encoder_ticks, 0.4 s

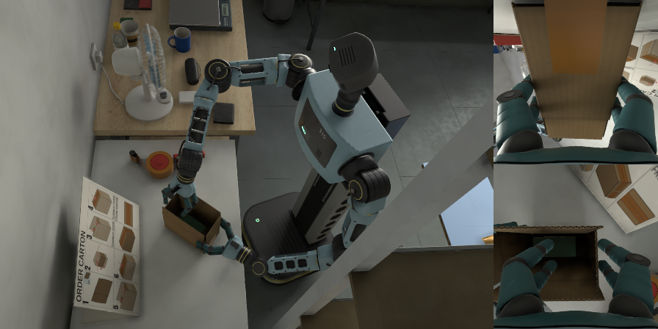R joints 88 22 -106 80 81 -56 120, 579 -40 175, 29 18 -94, 54 -84 1, 61, tips 19 -39 131, 19 39 131, -19 43 131, -19 -39 131. L joints 5 25 -31 75 145 -40 144, 500 68 96, 56 -83 0, 83 56 0, 105, tips 19 60 131, 19 -61 131, -19 -62 131, -19 61 131. Torso joints 758. Base. Camera 720 565 1489, -28 -44 -85, -92 39 10
3050,2296,845,2955,2965,1412,3409,61,19,-39,131,19,39,131,-19,43,131,-19,-39,131,2103,2335,1692,2901,3701,1597,3681,105,19,60,131,19,-61,131,-19,-62,131,-19,61,131,758,0,0,2048

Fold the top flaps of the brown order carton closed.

3017,2254,830,2951,2920,1433,3469,62,19,-39,131,19,39,131,-19,36,132,-19,-39,131,2105,2334,1691,2899,3702,1597,3682,90,19,46,134,19,-37,135,-19,-45,135,-19,46,134,758,0,0,2048
